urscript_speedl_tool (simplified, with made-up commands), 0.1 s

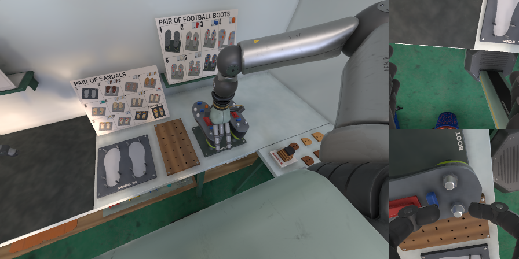R 93 503 377, 0 100 0, 20 0 -98, 29, tips 0 -24 129, 23 103 129, 0 23 131, -23 102 129. L -538 328 146, 0 100 0, 93 0 36, 126, tips 0 76 145, 23 -74 147, 0 -74 147, -23 -74 147. Base. Head -21 53. Camera 660, 0 80 60, 100 0 0

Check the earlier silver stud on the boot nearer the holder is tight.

right: speedl(in_tool([0.061, -0.013, -0.008, 0.00, -0.01, 0.52]), a=5)
right: rq_move(197)
right: set_thumb([0.000, 0.000, 0.000])
right: set_index([0.000, 0.000, 0.000])
right: set_middle([0.000, 0.000, 0.000])
right: set_ring([0.000, 0.000, 0.000])
left: speedl(in_tool([-0.002, 0.004, -0.002, 0.00, 0.00, 0.00]), a=5)
left: rq_move(0)
left: set_thumb([0.000, 0.000, 0.000])
left: set_index([0.000, 0.000, 0.000])
left: set_middle([0.000, 0.000, 0.000])
left: set_ring([0.000, 0.000, 0.000])
set_base([0.000, 0.000, 0.00])
set_head([0.00, 0.00])
